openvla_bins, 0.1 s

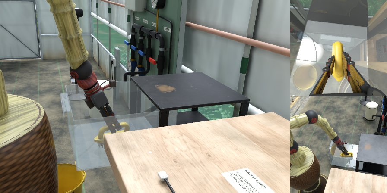R -132 121 1139, 37 80 48, 46 29 -84, 25. Camera 1282, 4 -93 -37

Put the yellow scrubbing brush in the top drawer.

128 128 128 128 128 128 97
